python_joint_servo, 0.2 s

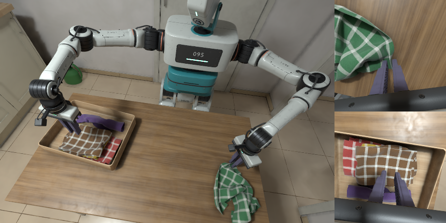R joints 112 61 -114 69 -79 90 13, 507 -491 129, 0 0 -100, -12 -99 0, 21. L joints 102 43 -117 93 -82 71 -19, 497 248 14, 0 0 -100, -91 -41 0, 12. Torso joints 305. Base. Camera 829 -77 800, -59 -3 -80, -14 99 6
right.servo_j([1.959, 1.062, -1.992, 1.209, -1.372, 1.568, 0.228])
right.gripper.move(0.021)
left.servo_j([1.775, 0.747, -2.047, 1.617, -1.432, 1.234, -0.337])
left.gripper.move(0.012)
torso.move(0.305)
base.move(0.000, 0.000, 0.000)

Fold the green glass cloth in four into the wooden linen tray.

right.servo_j([1.959, 1.061, -1.992, 1.208, -1.372, 1.569, 0.228])
left.servo_j([1.771, 0.742, -2.051, 1.615, -1.432, 1.237, -0.335])
left.gripper.move(0.009)
